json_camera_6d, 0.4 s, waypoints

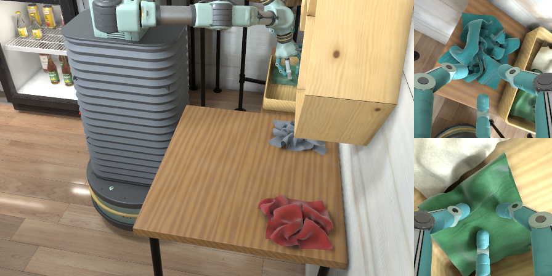R 344 -261 1664, 27 79 55, -92 38 -11, 40, tips 0 -28 147, 24 14 147, -24 13 146. L 348 -466 1777, 56 72 41, 59 0 -81, 45, tips 0 31 147, 27 -15 147, -26 -15 147. Base. Camera 846, 0 -79 -62
{"right": {"position": [0.344, -0.261, 1.664], "rotation": [0.297, 0.474, -0.829, -0.917, 0.384, -0.109], "gripper": 0.040, "thumb": [0.000, -0.028, 0.147], "index": [0.024, 0.014, 0.147], "middle": [-0.024, 0.013, 0.146]}, "left": {"position": [0.348, -0.466, 1.777], "rotation": [0.581, -0.693, 0.426, 0.591, -0.001, -0.807], "gripper": 0.045, "thumb": [0.000, 0.031, 0.147], "index": [0.027, -0.015, 0.147], "middle": [-0.026, -0.015, 0.147]}, "base": [0.000, 0.000, 0.000]}

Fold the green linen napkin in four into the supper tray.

{"right": {"position": [0.343, -0.273, 1.653], "rotation": [0.291, 0.456, -0.841, -0.905, 0.416, -0.087], "gripper": 0.043, "thumb": [0.000, -0.028, 0.147], "index": [0.024, 0.014, 0.147], "middle": [-0.027, 0.017, 0.148]}, "left": {"position": [0.348, -0.466, 1.777], "rotation": [0.581, -0.693, 0.426, 0.591, -0.001, -0.807], "gripper": 0.045, "thumb": [0.000, 0.031, 0.147], "index": [0.027, -0.015, 0.147], "middle": [-0.027, -0.015, 0.147]}, "base": [0.000, 0.000, 0.000]}
